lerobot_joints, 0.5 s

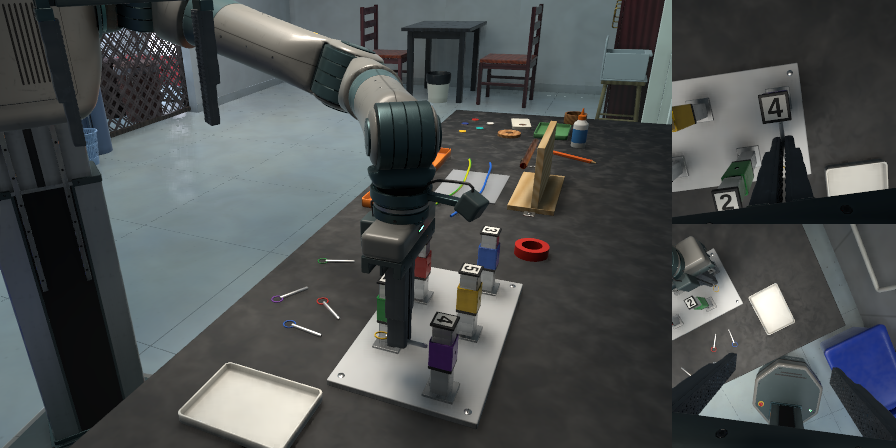R joints 101 -1 -83 75 -81 100 -102, 598 117 364, 0 0 -100, 0 -100 0, 128. L joints 67 37 -66 67 69 -91 61, 730 354 82, 0 0 -100, 57 -82 0, 4. Torso joints 781. Camera 1206 5 505, -80 44 -41, 49 87 -3
{"right_j1.pos": 101.4, "right_j2.pos": -0.8, "right_j3.pos": -82.8, "right_j4.pos": 75.2, "right_j5.pos": -80.8, "right_j6.pos": 99.6, "right_j7.pos": -102.5, "right_grip.pos": 100, "left_j1.pos": 67.3, "left_j2.pos": 36.7, "left_j3.pos": -66.5, "left_j4.pos": 66.9, "left_j5.pos": 69.4, "left_j6.pos": -91.2, "left_j7.pos": 61.2, "left_grip.pos": 3, "t1.pos": 781.1}

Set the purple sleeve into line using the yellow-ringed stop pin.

{"right_j1.pos": 101.4, "right_j2.pos": -0.8, "right_j3.pos": -82.8, "right_j4.pos": 75.1, "right_j5.pos": -80.8, "right_j6.pos": 99.6, "right_j7.pos": -102.5, "right_grip.pos": 100, "left_j1.pos": 67.8, "left_j2.pos": 35.9, "left_j3.pos": -66.4, "left_j4.pos": 64.0, "left_j5.pos": 69.3, "left_j6.pos": -90.9, "left_j7.pos": 59.3, "left_grip.pos": 0, "t1.pos": 781.1}
